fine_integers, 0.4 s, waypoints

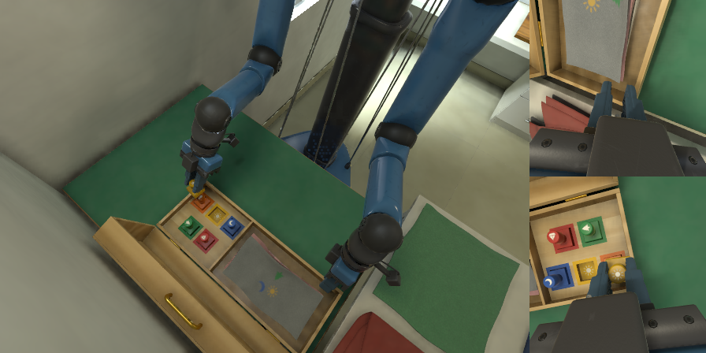R 599 -99 126, 43 -3 -90, -6 -100 1, 22. L 569 323 93, 37 0 -93, -93 1 -37, 18. Base. Camera 757 223 804, -39 -25 -89, -63 78 6
59904,-9924,12581,30416,-899,6954,2168,56918,32276,9347,-20081,20233,-3812,1758,0,0,0

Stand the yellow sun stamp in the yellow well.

60252,-2976,10893,30658,411,6940,3,56925,32277,9339,-20083,20236,-3823,1758,3,-10,-1
